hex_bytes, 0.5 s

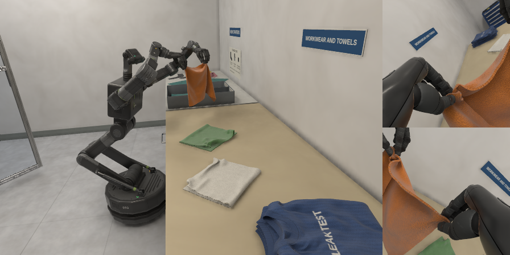R -65 265 1750, 42 91 -1, 91 -42 -1, 0, tips 15 37 125, 20 52 126, 4 51 127, -13 47 122, -28 49 110. L 76 266 1929, 24 85 -47, -38 53 76, 2, tips 16 -35 125, 18 -53 126, 4 -53 126, -12 -47 122, -28 -49 109. Base. Camera 1458, -2 37 93, 100 6 0

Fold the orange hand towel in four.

800800800800800800FFF800800800800800800800800800800800800800800800800800800800800800FFF800800800800800800800800800800800800800800800800800800
